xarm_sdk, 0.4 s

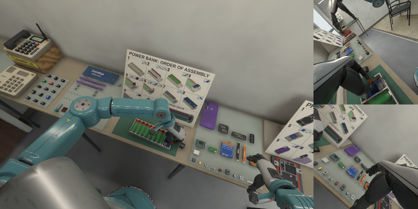R 400 -430 1006, 0 0 -100, 100 0 0, 96, tips 15 -12 123, 21 106 124, 4 106 125. L 463 -121 890, -11 10 -99, -2 99 10, 7, tips 16 -31 125, 16 -62 126, 6 -44 70. Base. Camera 202 -95 1620, 50 13 -86, 33 -94 5
right.set_servo_cartesian([399.7, -430.0, 1006.5, 179.9, 0.1, 90.0])
right.set_gripper_position(850)
right.move_thumb(15.0, -12.0, 123.1)
right.move_index(21.2, 105.6, 124.2)
right.move_middle(4.1, 106.3, 125.3)
left.set_servo_cartesian([463.2, -121.3, 890.3, 174.2, -6.1, -178.4])
left.set_gripper_position(59)
left.move_thumb(15.6, -31.1, 124.6)
left.move_index(15.7, -61.7, 125.9)
left.move_middle(6.4, -43.9, 70.0)
base.move(0.0, 0.0, 0.0)

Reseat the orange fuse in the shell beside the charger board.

right.set_servo_cartesian([399.6, -429.8, 1006.6, 179.9, 0.0, 90.0])
left.set_servo_cartesian([464.3, -122.6, 887.5, 163.5, -15.3, -174.7])
left.set_gripper_position(48)
left.move_thumb(14.6, -32.6, 124.8)
left.move_index(15.4, -61.2, 125.9)
left.move_middle(6.4, -43.9, 72.5)
base.move(0.1, -0.1, 0.0)
